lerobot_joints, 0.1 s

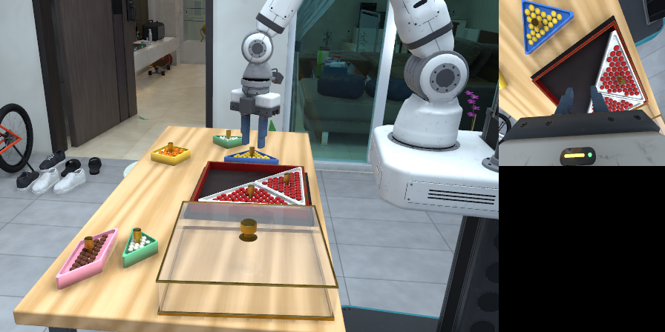R joints -9 24 127 1 29 -59, 465 64 119, 0 1 -100, -92 38 0, 33. Torso joints 507. Camera 313 1089 460, 14 -92 -36, -99 -17 3
{"j1.pos": -8.8, "j2.pos": 23.8, "j3.pos": 127.3, "j4.pos": 0.9, "j5.pos": 28.7, "j6.pos": -59.4, "grip.pos": 30, "t1.pos": 506.6}

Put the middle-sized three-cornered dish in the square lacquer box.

{"j1.pos": -1.1, "j2.pos": 25.4, "j3.pos": 126.6, "j4.pos": 0.3, "j5.pos": 27.8, "j6.pos": -69.4, "grip.pos": 30, "t1.pos": 506.6}
